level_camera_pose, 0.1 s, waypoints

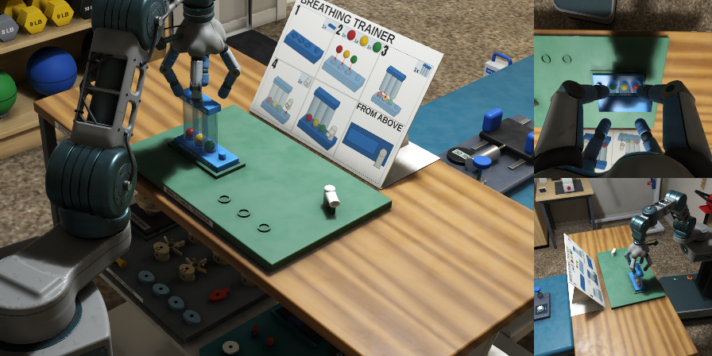R -115 859 1602, 0 100 1, 6 -1 100, 69, tips 0 -44 157, 44 0 157, 0 44 157, -44 0 157. Camera 1035, 1 56 83, 100 -2 0
R471715651500600501506499600069t500500500i500500500m500500500r500500500

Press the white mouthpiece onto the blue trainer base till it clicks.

R498712631500600501471499596068t500499500m500500501
